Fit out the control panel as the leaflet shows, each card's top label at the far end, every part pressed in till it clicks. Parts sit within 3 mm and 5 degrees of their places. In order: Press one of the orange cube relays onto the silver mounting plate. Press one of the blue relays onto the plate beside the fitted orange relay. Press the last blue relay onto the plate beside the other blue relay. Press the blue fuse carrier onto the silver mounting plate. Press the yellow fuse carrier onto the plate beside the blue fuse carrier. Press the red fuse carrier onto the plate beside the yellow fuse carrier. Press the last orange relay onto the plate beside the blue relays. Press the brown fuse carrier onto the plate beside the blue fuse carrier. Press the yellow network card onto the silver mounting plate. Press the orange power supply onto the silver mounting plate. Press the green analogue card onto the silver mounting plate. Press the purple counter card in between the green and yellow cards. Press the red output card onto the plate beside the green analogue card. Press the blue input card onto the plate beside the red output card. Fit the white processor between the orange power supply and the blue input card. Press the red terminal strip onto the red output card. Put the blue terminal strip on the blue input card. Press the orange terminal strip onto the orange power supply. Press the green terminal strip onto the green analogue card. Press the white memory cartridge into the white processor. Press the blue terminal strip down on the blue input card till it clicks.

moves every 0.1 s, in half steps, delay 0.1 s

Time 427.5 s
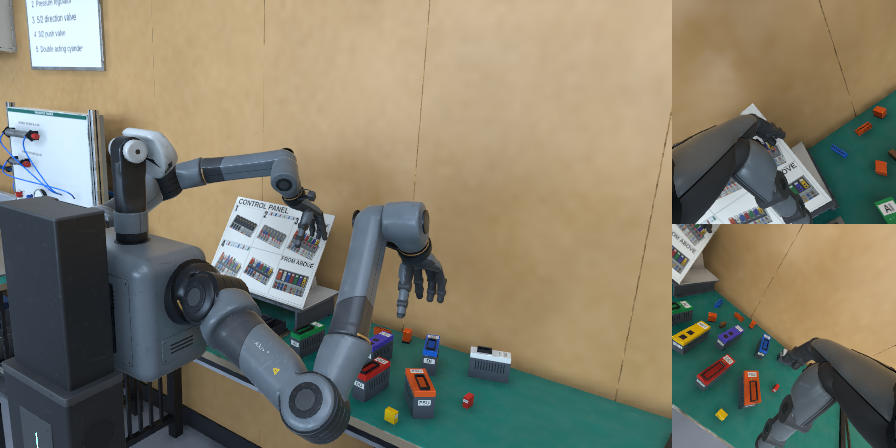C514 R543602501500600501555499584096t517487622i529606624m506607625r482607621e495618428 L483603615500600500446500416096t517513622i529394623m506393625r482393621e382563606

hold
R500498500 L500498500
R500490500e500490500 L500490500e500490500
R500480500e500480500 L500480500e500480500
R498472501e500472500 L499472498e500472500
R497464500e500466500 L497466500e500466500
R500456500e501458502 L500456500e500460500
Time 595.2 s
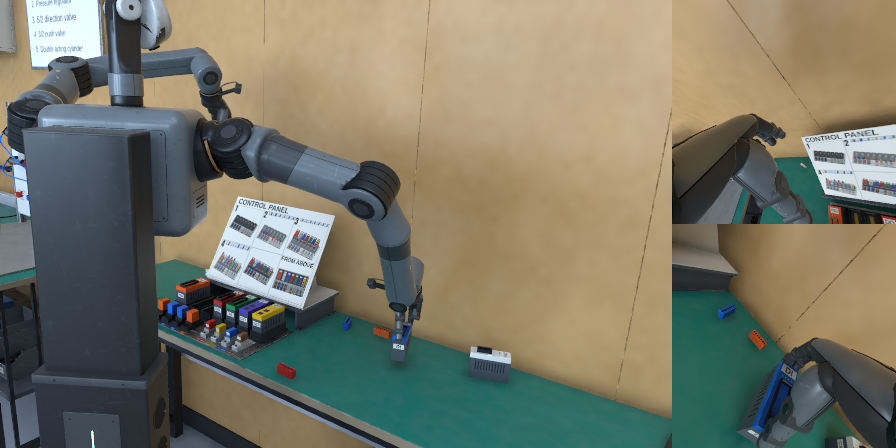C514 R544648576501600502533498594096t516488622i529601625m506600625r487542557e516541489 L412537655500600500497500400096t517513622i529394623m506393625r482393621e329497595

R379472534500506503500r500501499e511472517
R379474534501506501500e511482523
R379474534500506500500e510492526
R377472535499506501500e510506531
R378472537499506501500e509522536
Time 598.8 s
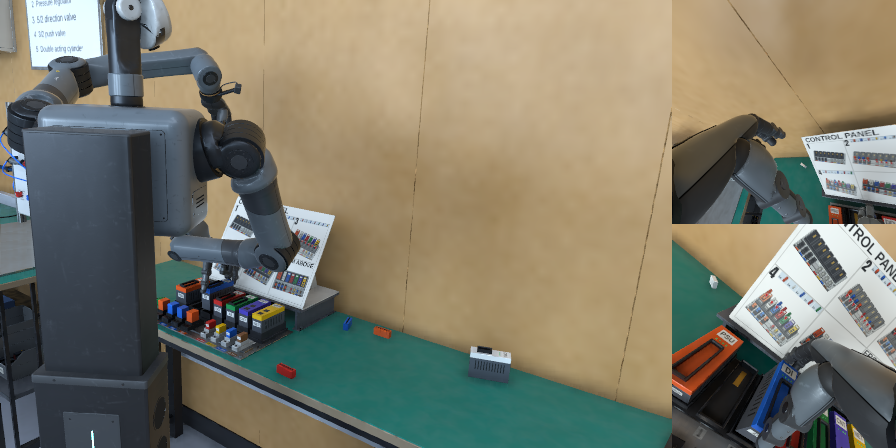C514 R414647635503600500559499581096t517488622i529601625m506600625r486543556e467593554 L412538655500600500497500400096t517513622i529394623m506393625r482393621e329497595

R501518499
R499524499500500500500t501540504i499482503e500498503
R501532499
R503538500
R503538500
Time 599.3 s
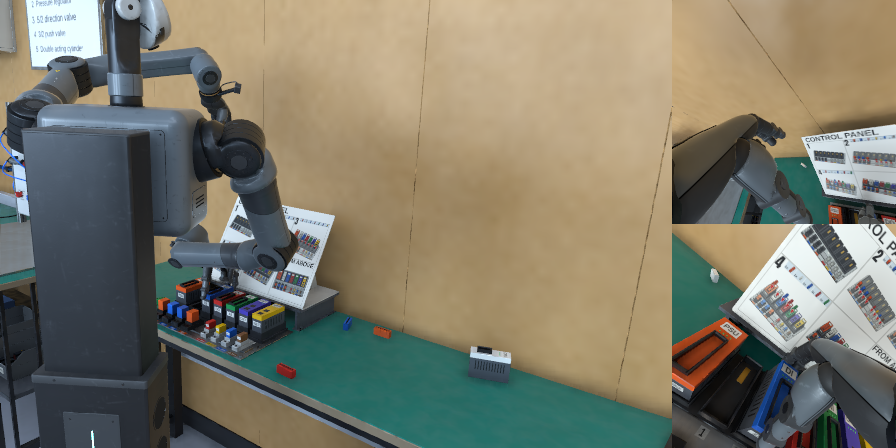C514 R414652635503600500559498581096t516488622i529601625m506600625r486543556e466593555 L412537655500600500497500400096t517513622i529394623m506393625r482393621e329497595

R504536499
Rt503543504i499484503
hold
hold
hold
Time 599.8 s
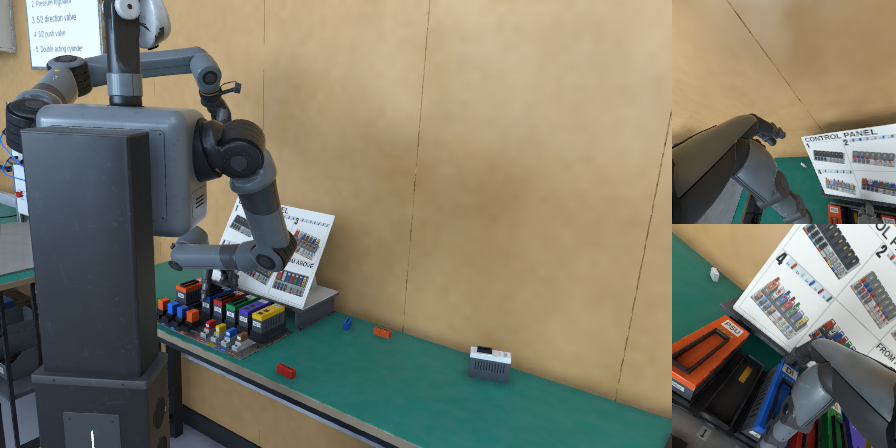C514 R414653635503600500560498580096t514487622i529601625m506600625r486543556e465593555 L412537654500600500497500400096t517513622i529394623m506393625r482393621e329497595

hold
R504510499
R504494499
R504492499
hold
hold
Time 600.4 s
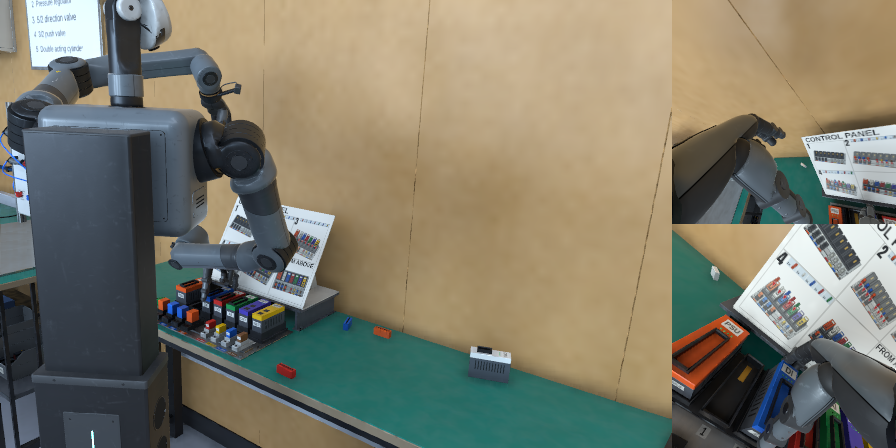C514 R414653635503600499559499581096t515489622i529601625m506601625r486543556e465594554 L411538656500600499497499400096t517513622i529394623m506393625r482393621e329497595

R503494500
Rt504513503i500503499m500507500r500498504
Rt512486494i501512495m500511498
Rt515482492i501513495m500515497r500498504
Rt514479489i501513494m500511498r500497503
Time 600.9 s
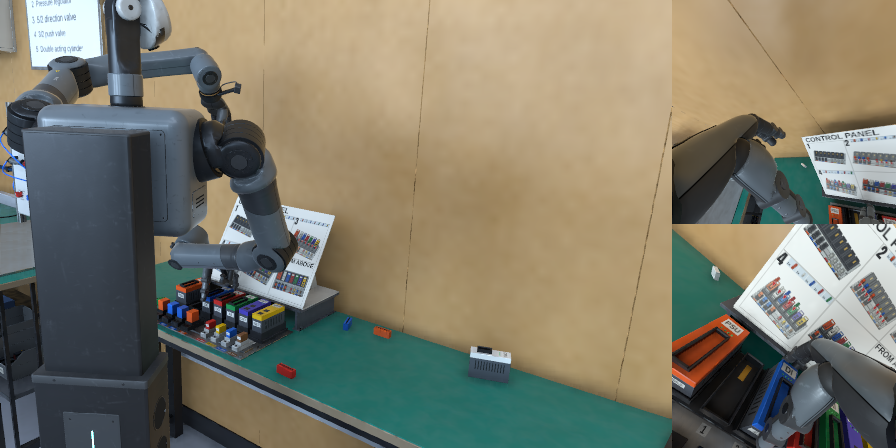C514 R414653634503600499559499581096t519488622i529606623m506606625r487541559e466593554 L411537655500600500497500400096t517513622i529394623m506393625r482393621e329497595

Rt500494497i500502499m500501500r500497502
Rt492505503i500497502m500496502r500497502
Rt491509505m500495501r500497503
Rt494506503r500497503
Ri500499500r500497503
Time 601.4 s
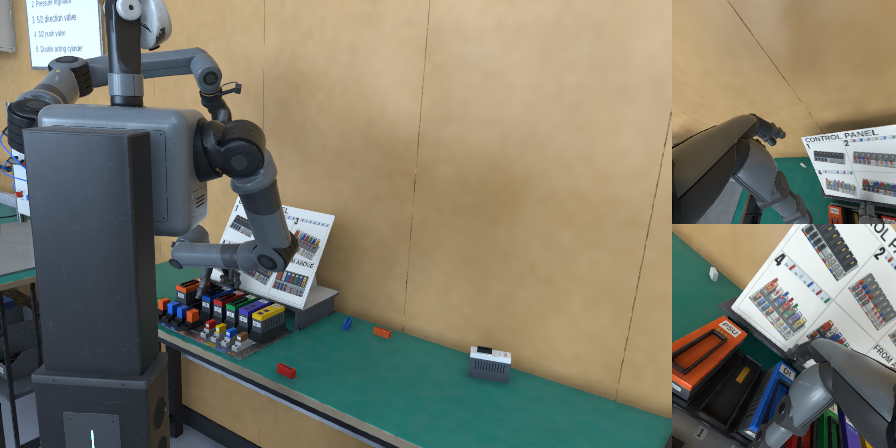C514 R414652635503600499559499580096t523476618i530613621m506612624r487537564e466593554 L412537655500600500497500400096t517513622i529394623m506393625r482393621e329497595

Rt499502501r500498503
hold
Rr500499501
hold
hold
R500494500
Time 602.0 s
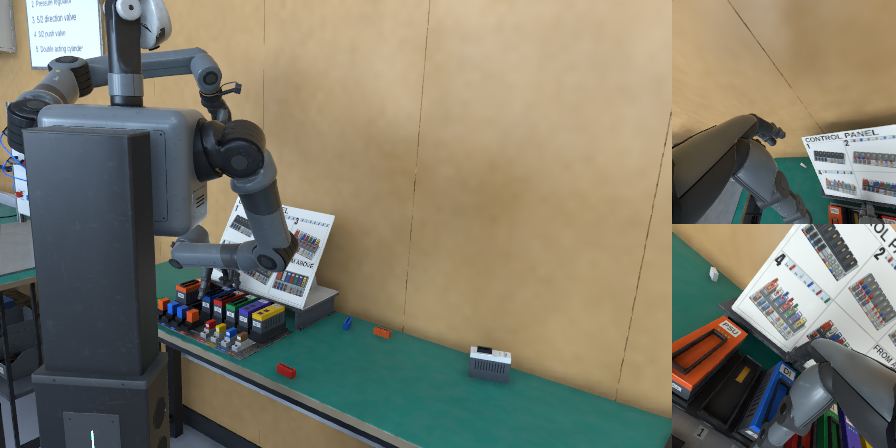C514 R414652635503600499559499580096t521480619i529608623m506611624r488533568e466593554 L412537655500600500497500400096t517513622i529394623m506393625r482393621e329497595

R501484499
R513470493500502500500
R527460483500506500500
R552460468500510500500e546498473
R574468453500514500500e561498457
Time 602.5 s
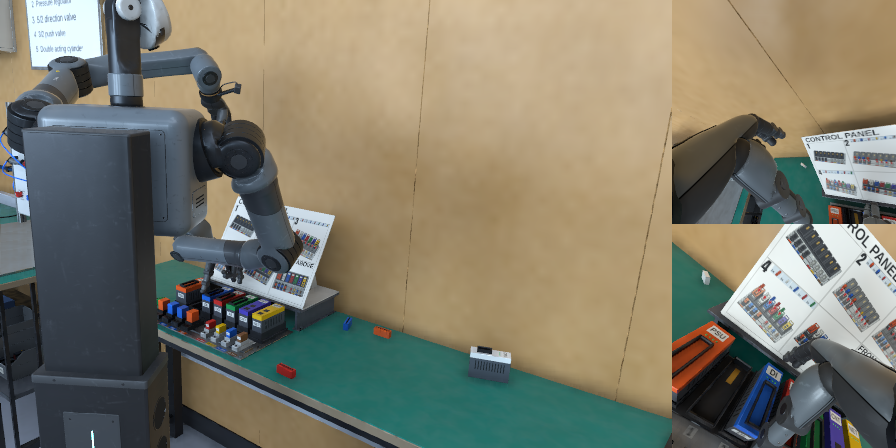C514 R418645632503600499562499579096t521480619i529608623m506611624r488533568e469593553 L411538655500600500497500400096t517513622i529394623m506393625r482393621e329497595

R594480442500518500500e567498440
R603492437500520500500e568496429
R606500434500522500500e566488424
R607502433499522499500e563480421
R607502433500522497500e559474420
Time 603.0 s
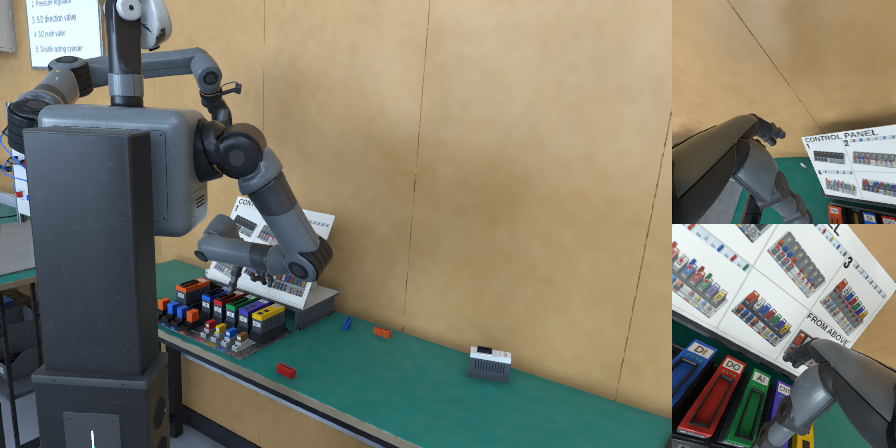C514 R447642614502600499576499565096t521480619i529608623m506611624r488533568e490591532 L412537655500600500497500400096t517513622i529394623m506393625r482393621e329497595

R605504434501522499500e556468420
R605504434500522500500e552462421
R605502434499520499500e548454422
R607502436499520499500e545446425
R607502436500522500500e539442428
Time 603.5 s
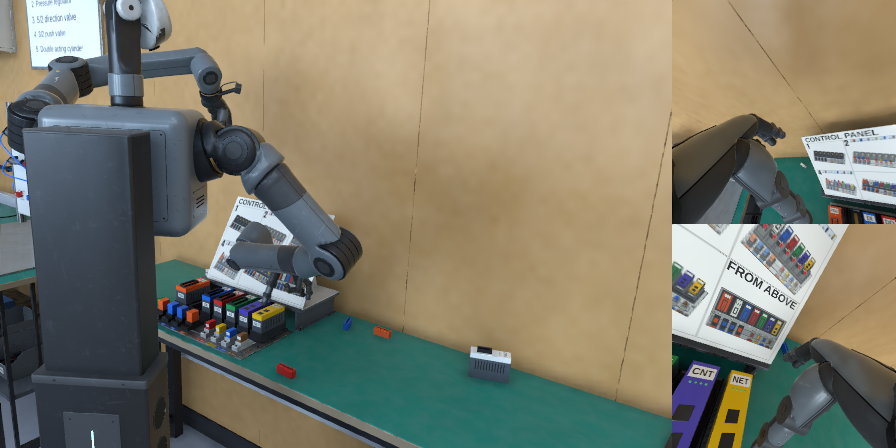C514 R476642596502600500587498549096t521480619i529608623m506611624r488533568e504579510 L412537655500600500497500400096t517513622i529394623m506393625r482393621e329497595

R608502440500522500500e533438433
R611502443500522497500e529436440
R614502449500522497500e523438448
R615502453500522500500e518442455
R616502457500520500500e514446462
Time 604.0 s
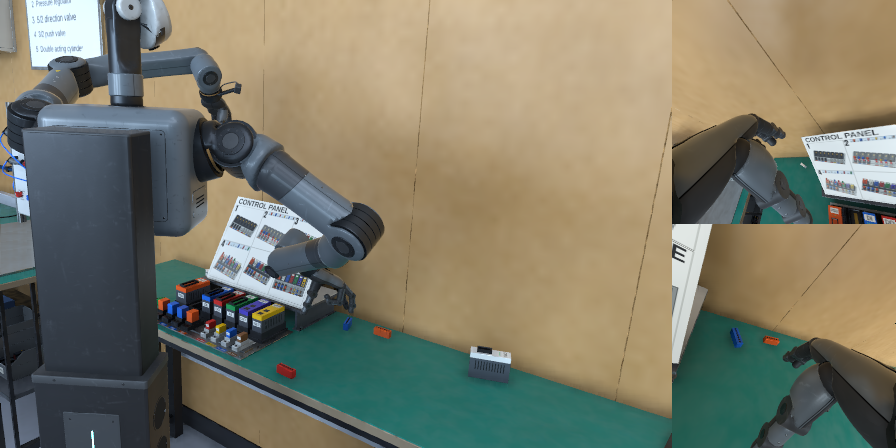C514 R506643582502600500595498531096t521480619i529608623m506611624r488533568e511562494 L412537655500600500497500400096t517513622i529394623m506393625r482393621e329497595

R617502461500520497500e510456469
R619502466500522497500e506464478
R621500469500522500500e505470485
R621500472500522500500e504478493
R621502472500520497500e504486499
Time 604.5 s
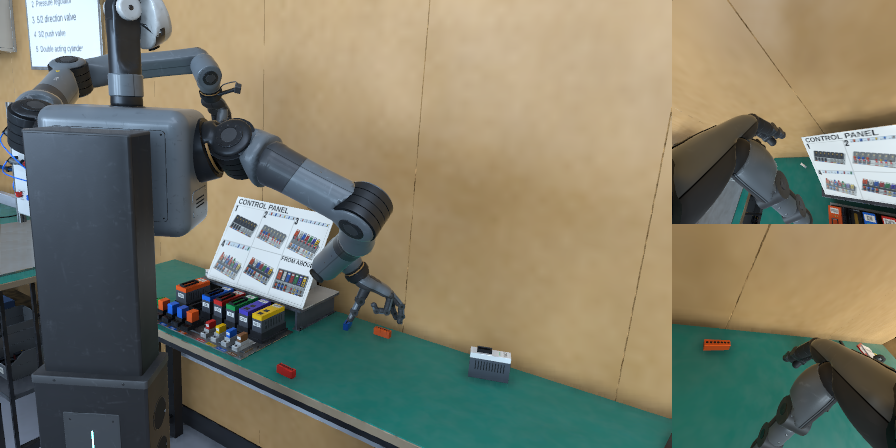C514 R535643573501600500599499513096t521480619i529608623m506611624r488533568e513553489 L412537655500600500497500400096t517513622i529394623m506393625r482393621e329497595

R623502473500520497500e504494504
R623500473501522499500e505498511
R623500473501522499500e506502519
R621500472500520497500e509508527
R621502472499520499500e507512531
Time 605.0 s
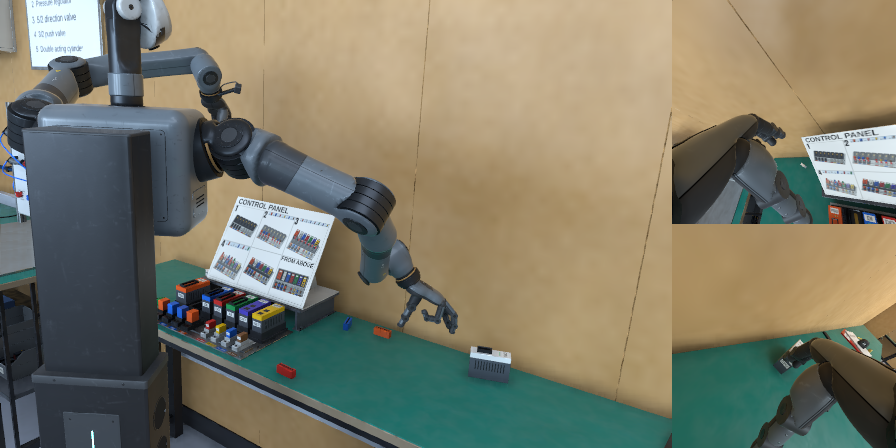C514 R569644565501600500600499494096t521480619i529608623m506611624r488533568e515551491 L412537655500600500497500400096t517513622i529394623m506393625r482393621e329497595

R621502472499520499500e507518540
R617504473501520499500e505526550
R607508477500518497500e502532558
R587516482500516497500
R564520487500512497500
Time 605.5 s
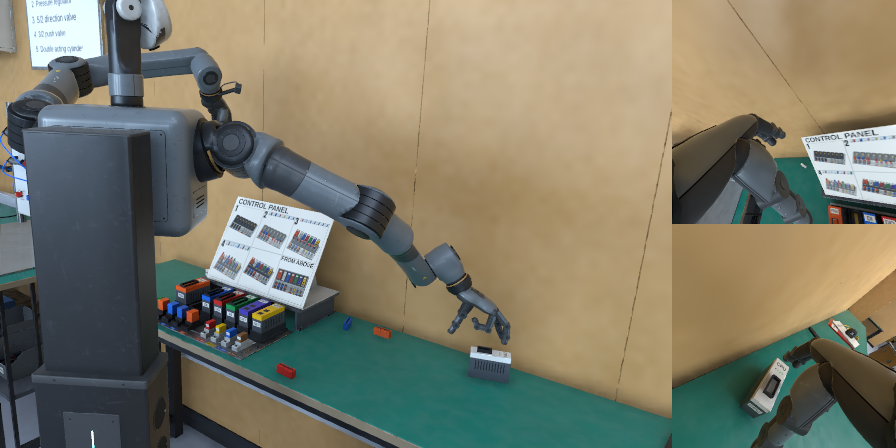C514 R599645558501600500597499476096t521480619i529608623m506611624r488533568e516557503 L412537655500600500497500400096t517513622i529394623m506393625r482393621e329497595

R534520493
R514514498499502499500
R503508500
R500502500
hold
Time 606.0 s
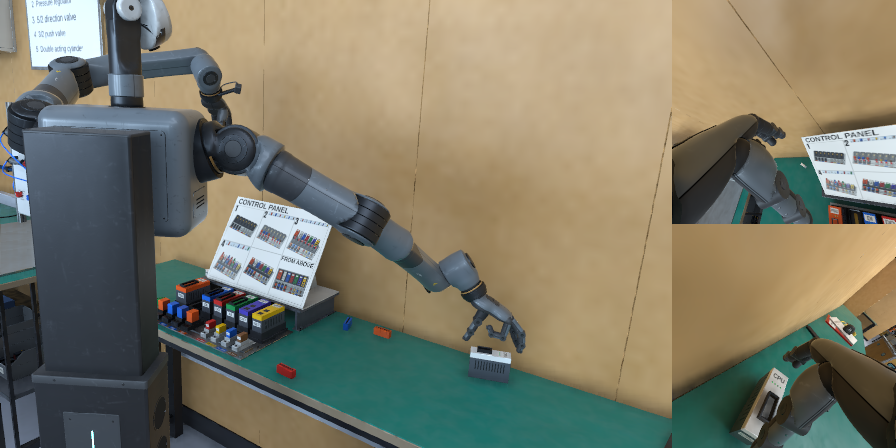C514 R606649557501600500596499471096t521480619i529608623m506611624r488533568e515563514 L412537655500600500497500400096t517513622i529394623m506393625r482393621e329497595

hold
hold
R499508501
R499516501
R500526500
R500532503
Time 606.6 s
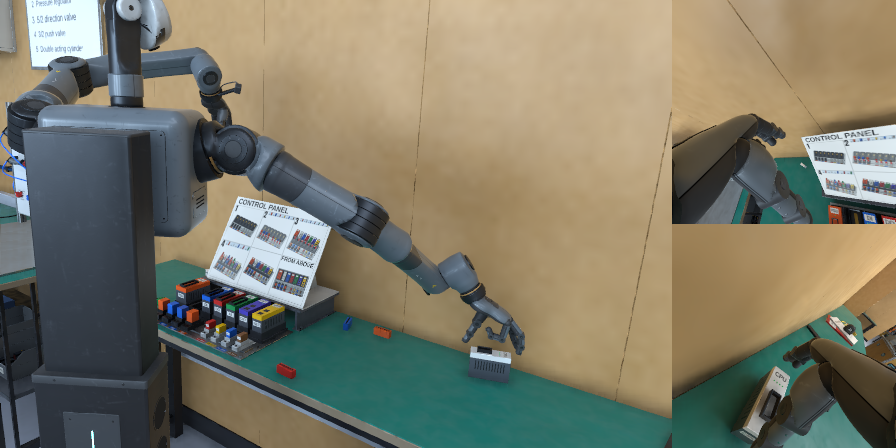C514 R606651557501600500596499472096t521480619i529608623m506611624r488533568e514565515 L412537655500600500497500400096t517513622i529394623m506393625r482393621e329497595

R499530501499502499500
R500520500
R500510500
R500502500
hold
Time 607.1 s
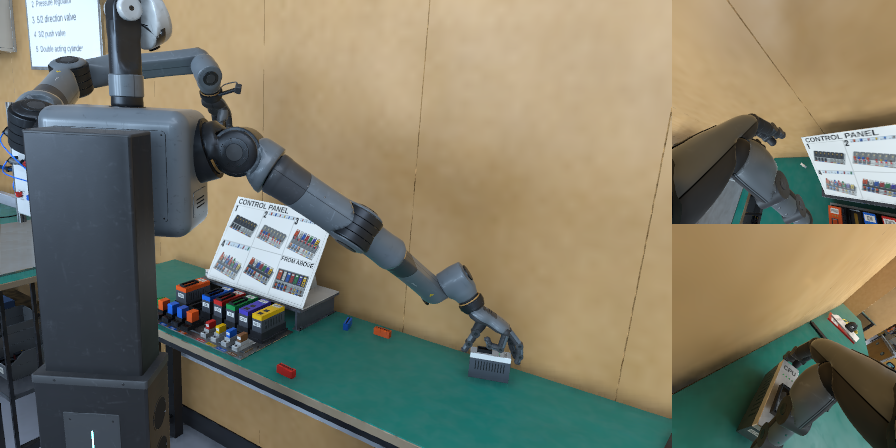C514 R606658557502600499596498471096t521480619i529608622m506611624r488533568e512569521 L412538655500600500497500400096t517513622i529394623m506393625r482393621e329497595

hold
Rt496510504i500495502m500494501r499507499
R499498501t496512504i499493502m500491501
hold
Rt499502501i500501500m500495500
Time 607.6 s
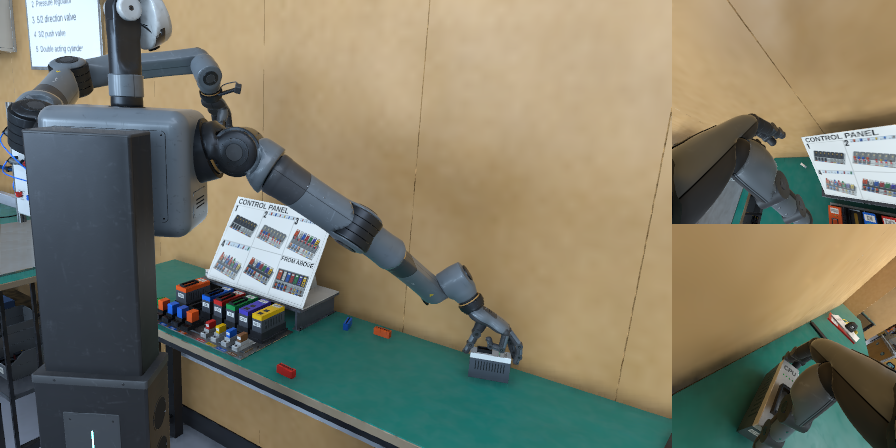C514 R606657557502600499596498471096t518486621i529605624m506605625r487538567e512569521 L412537655500600500497500400096t517513622i529394623m506393625r482393621e329497595

Rt500510503i500494502
Rt500524505i499486503m500490501r500501498
Rt501538505i498479504m500483501r500500497
Rt501542503i498477503m500480500r500500497
Rr500500497
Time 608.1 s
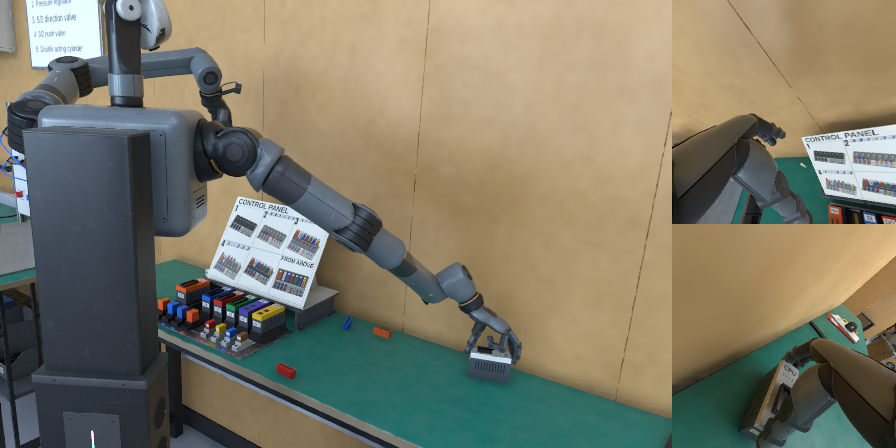C514 R606657557502600499596498471096t516489622i529603624m506602625r487540564e512569521 L412537655500600500497500400096t517513622i529394623m506393625r482393621e329497595

Rt502541503r500500497
R500498500t503541503r500500497
R499492499i498479504r500500497
R497484500
R484470504500496500500r500501497
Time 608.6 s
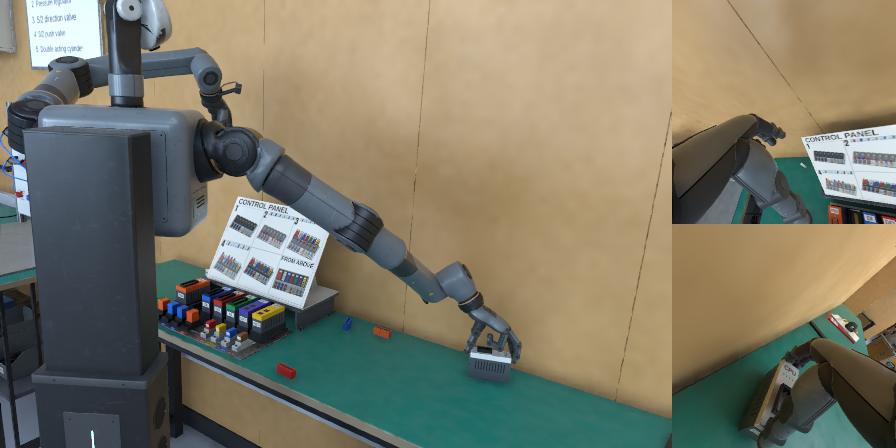C514 R606656557502600499596498471096t516490623i529603624m506602625r487540559e513568518 L412538655500600500497500400096t517513622i529394623m506393625r482393621e329497595

R463462510500494500500
R434460518500490500500e514454427
R409464525500484500500t504541503r500501499e511448427
R389472530501480501500e505454432
R379478534500480503500e500462445
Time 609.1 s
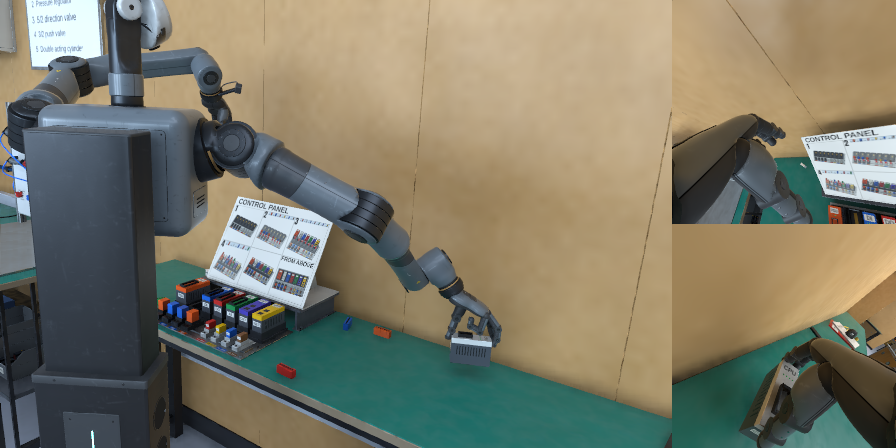C514 R590647562503600499598497480096t516490623i529603624m506602625r487542557e515559504 L412537655500600500497500400096t517513622i529394623m506393625r482393621e329497595

R376482537500480503500e498472460
R374482538500480503500e497480470
R374482535500480503500e498486480
R377482535500478503500e498492486
R377482535500478503500e497498491
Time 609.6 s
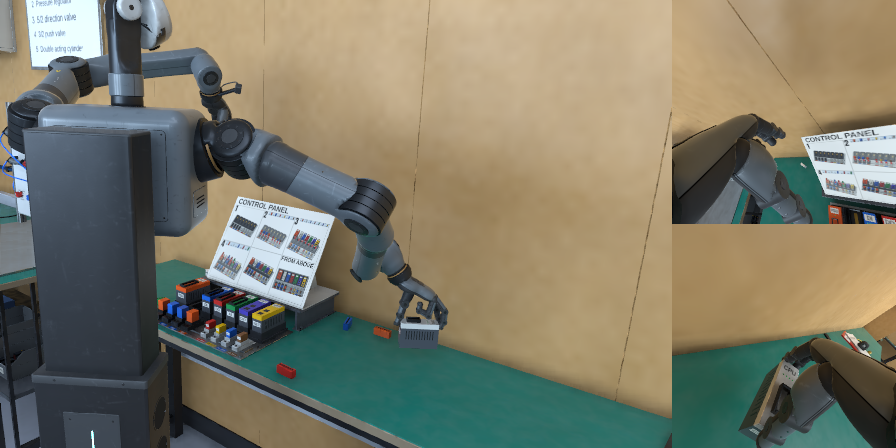C514 R558643571502600500600498499096t517490623i529603624m506602625r487542557e515552493 L412538655500600500497500400096t517513622i529394623m506393625r482393621e329497595

R376482537500480503500e499502499
R374482535500480500500e500508506
R377480535500478500500e501512513
R378480537500478503500e499520520
R378482537500480503500e498530527
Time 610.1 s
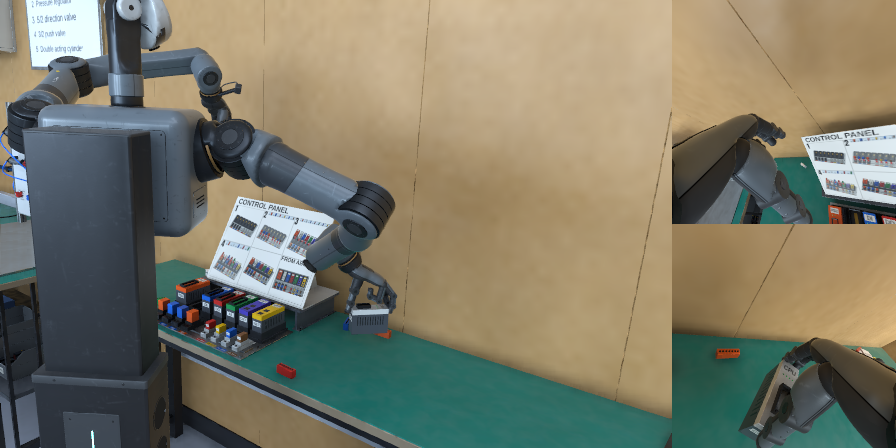C514 R521637582502600500598498520096t517490623i529603624m506602625r487542557e515555494 L412537655500600500497500400096t517513622i529394623m506393625r482393621e329497595

R378482537500480503500e496538534
R378482540500480503500t503540503i498477503r500501500e493544542
R381480543500478500500e487552551
R382480544500478500500e481558556
R384482548500480503500e475560564
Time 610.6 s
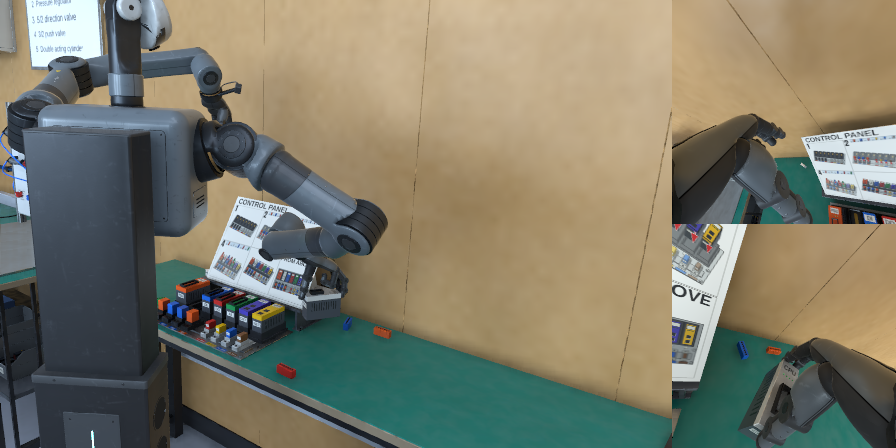C514 R492633592503600500593497537096t517490623i529602624m506602625r486543557e513565503 L412537655500600500497500400096t517513622i529394623m506393625r482393621e329497595

R385482553500480503500e468560574
R386482557500478500500e461558581
R388482559500478500500e455552583
R390480561500480503500e450546587
R392482563500480503500e446538589
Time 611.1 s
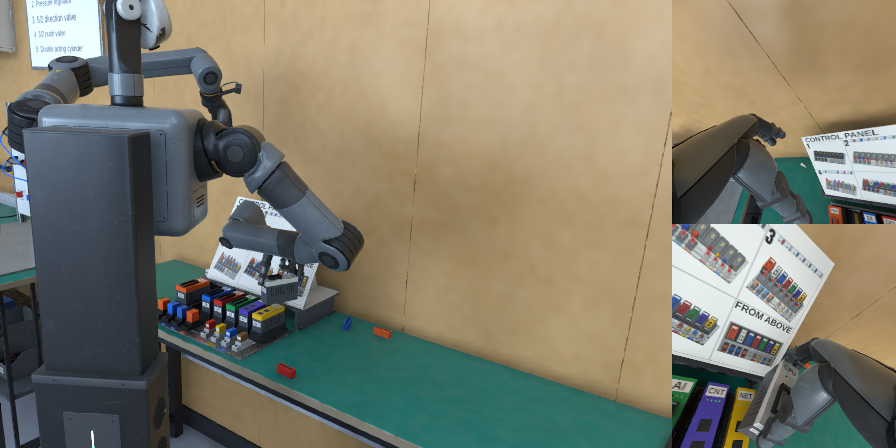C514 R462629607502600501584498554096t517490623i529602624m506602625r486543557e503580524 L412537655500600500497500400096t517513622i529394623m506393625r482393621e329497595

R392482566501480501500e439530590
R393480564501480501500e435520588
R392480563500478500500e432512585
R393482564500478500500e429504583
R393484564501480501500e427498577
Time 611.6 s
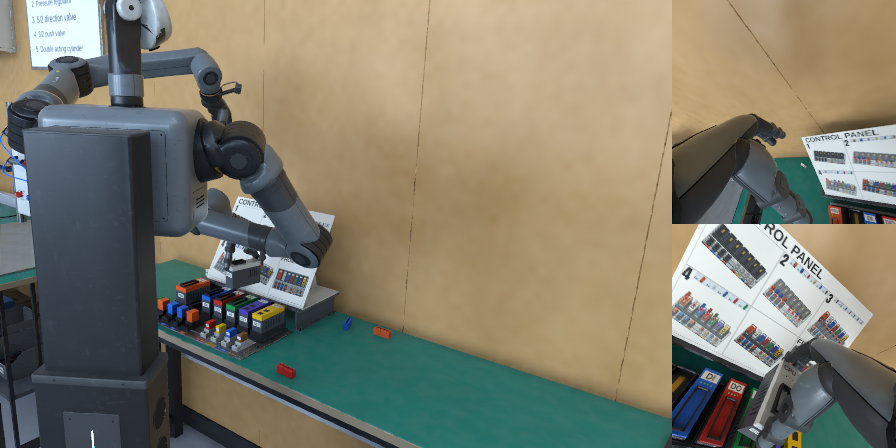C514 R432624624502600501572498569096t517490623i529602624m506602625r486543557e486588548 L412537655500600500497500400096t517513622i529394623m506393625r482393621e329497595

R393492564500480503500e427492571
R402512559501480501500e429490558
R413534551501484501500e436490543
R436562537501488501500
R461582523503492503500
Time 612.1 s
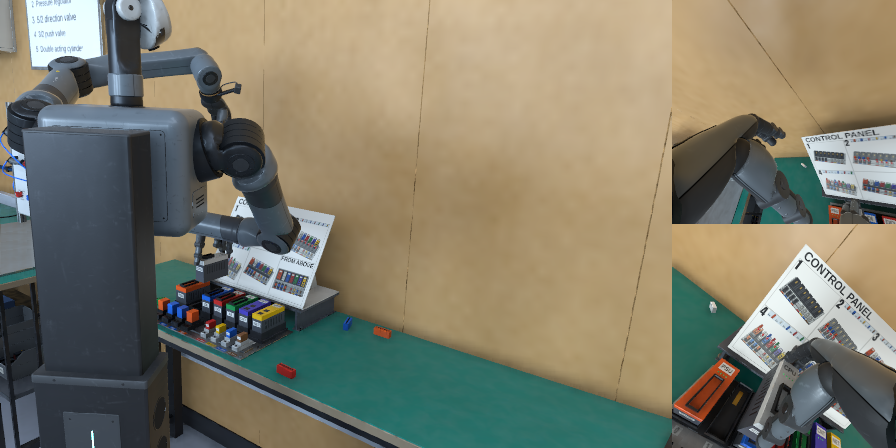C514 R406627640502600501560498580096t517490623i529602624m506602625r486543557e466586566 L412538655500600500497500400096t517513622i529394623m506393625r482393621e329497595

R484584509
R499574501
R503550497500500503500
R503528497t503539503m499480500
hold
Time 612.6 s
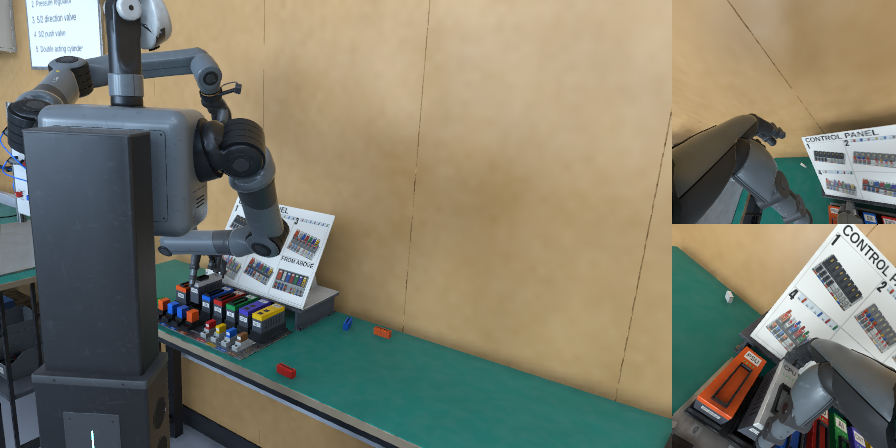C514 R402646642501600501558498582096t517489623i529602624m506602625r486543557e459588565 L412537655500600500497500400096t517513622i529394623m506393625r482393621e329497595

R501504499
hold
hold
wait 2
R500502497500502497500
R500506497499504496500
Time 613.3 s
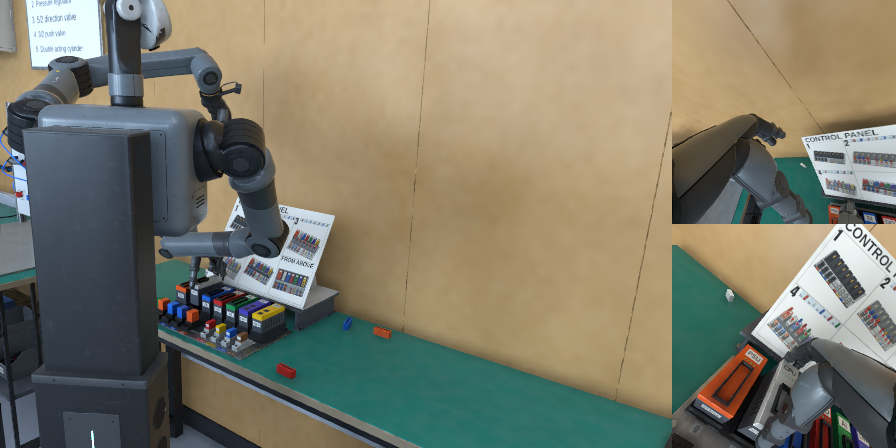C514 R403647642501600501558498582096t518489623i529602624m506602625r486543557e459588565 L412538655500600500497500400096t517513622i529394623m506393625r482393621e329497595

R500510497e494496505
R500516500
R503524500
R501532499
R501538499
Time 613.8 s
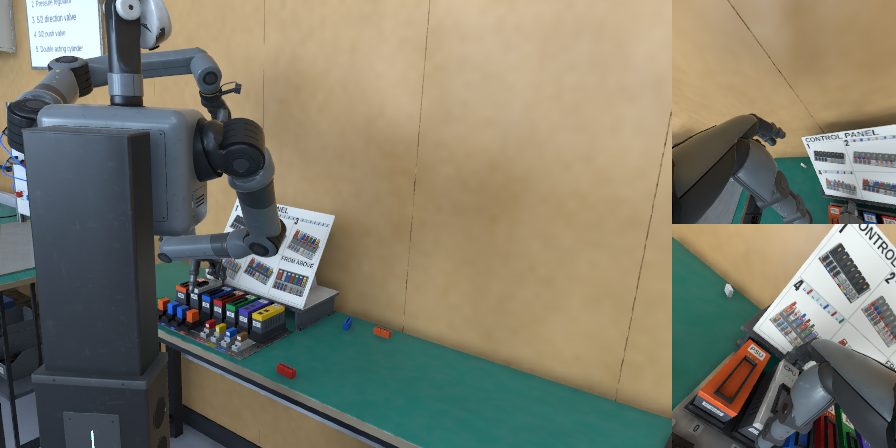C514 R403650642503600501559498581096t518489623i529602624m506602625r486543557e457588565 L412537655500600500497500400096t517513622i529394623m506393625r482393621e329497595

R501538499
R504536499t500543503i499479503m500482500
R503528497
hold
hold
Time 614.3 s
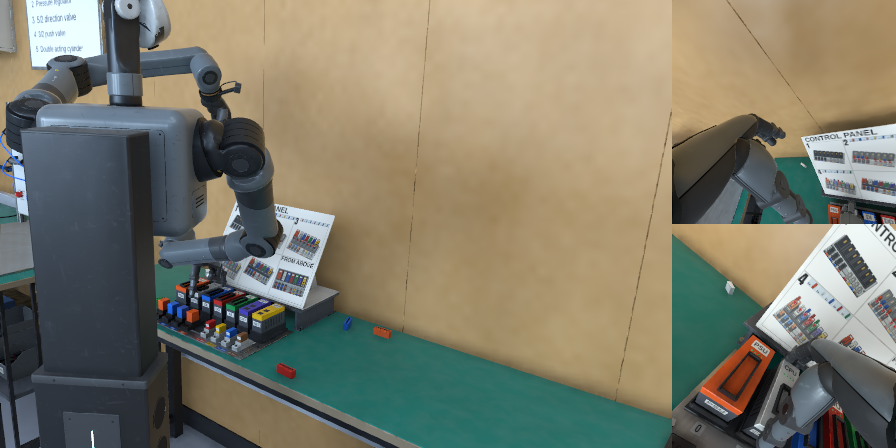C514 R402654642502600502559497581096t516489622i529602624m506602625r486543557e456588565 L412537654500600500497500400096t517513622i529394623m506393625r482393621e329497595

hold
hold
R504508499
R504492499
R504492499
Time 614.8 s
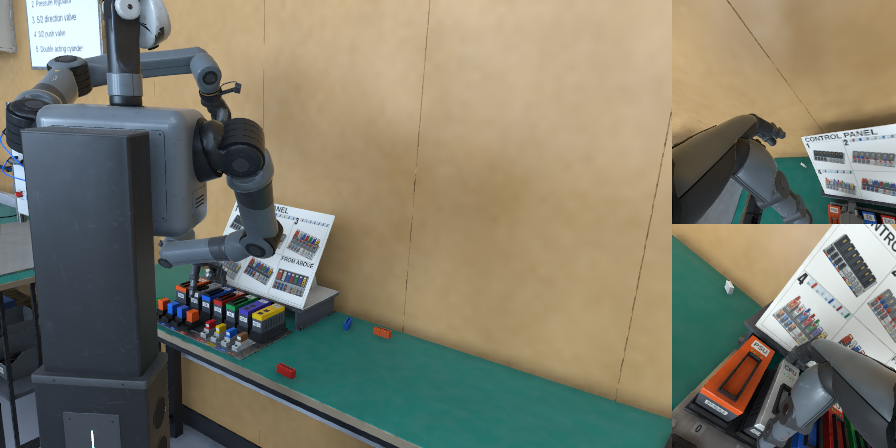C514 R402653642502600501560498580096t516489622i529602624m506602625r486543557e456588565 L412537654500600500497500400096t517513622i529394623m506393625r482393621e329497595

hold
R503492497
hold
Rt503516504i500503500m500508500r500498503
Rt511487495i502514494m500512498
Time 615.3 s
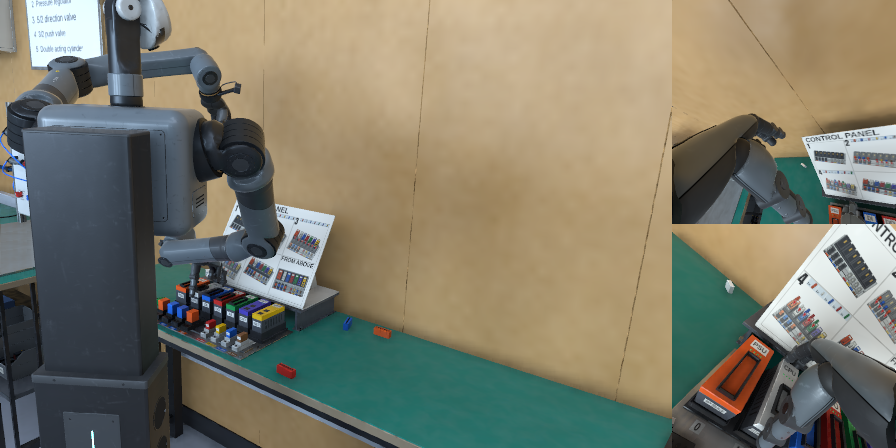C514 R403653642503600501559498581096t516489623i529602624m506602625r486543557e457589565 L411537655500600500497500400096t517513622i529394623m506393625r482393621e329497595

Rt515484494i502514494m500515497r500497503
Rt515485494i502514493m500509498r500497503
R500502500t501494497i500501499m500499500r500497503
Rt492498499i500496502m500495501r500497503
Rt490501500i499494503m500495501r500497503
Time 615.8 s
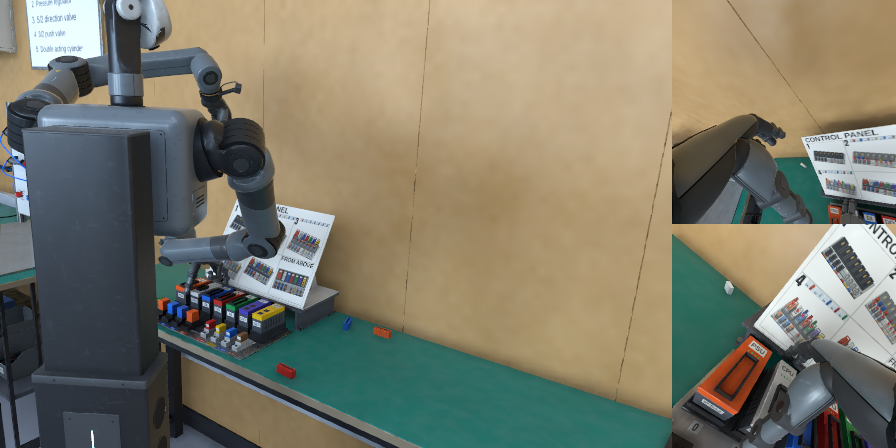C514 R403652642503600501559498581096t532478618i530618617m506616623r487538562e457588565 L412537655500600500497500400096t517513622i529394623m506393625r482393621e329497595

Rt493503501i499494503m500497501r500497503
Ri500496502r500497503
R500500500t498501501r500498503
hold
Ri500501500
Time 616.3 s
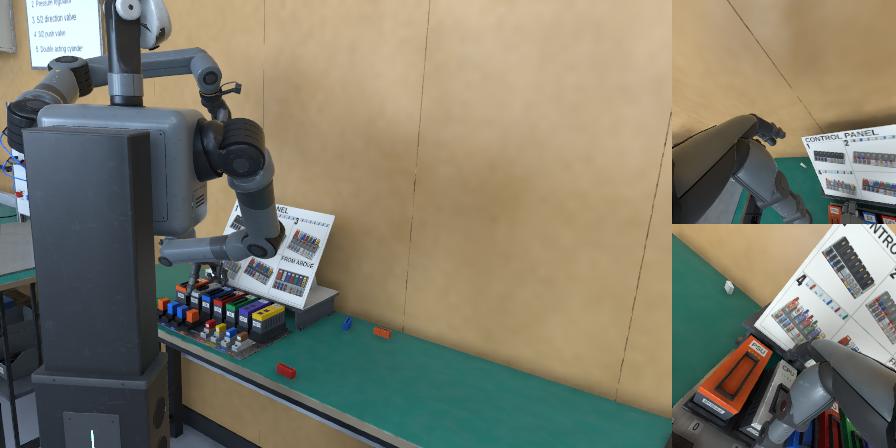C514 R403652642503600501559498581096t521479619i530610621m506610624r487534567e457589565 L412537655500600500497500400096t517513622i529394623m506393625r482393621e329497595

hold
R500496500i500501500
R500484500
R500472500
R500466500e511494509
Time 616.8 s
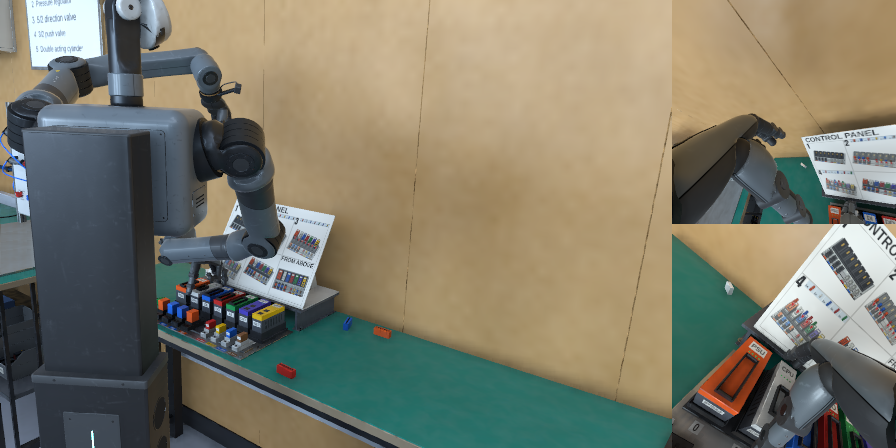C514 R403651642503600501559498581096t520479619i530611621m506610624r488533568e457588565 L412537655500600500497500400096t517513622i529394623m506393625r482393621e329497595

R500468500
R500480500
hold
hold
R500500500
